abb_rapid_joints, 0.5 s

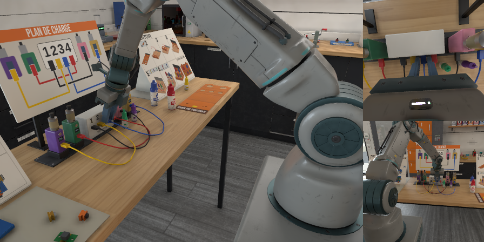R joints -1 47 -26 91 50 32 -55, 684 -164 59, 37 0 -93, 1 -100 0, 19. Torso joints 552. Base. Camera 114 460 427, 39 -82 -42, -90 -43 0
MoveAbsJ [-0.6,47.1,-25.8,91.1,49.8,31.9,-54.9], vmax, fine, tool0;
g_MoveTo 18.9;
Set_torso [552.0];
Set_base [0.0,0.0,0.0];

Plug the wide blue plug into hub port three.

MoveAbsJ [-4.2,35.3,-31.1,99.8,45.2,35.5,-53.8], vmax, fine, tool0;
Set_torso [550.5];
Set_base [-0.1,0.0,0.0];
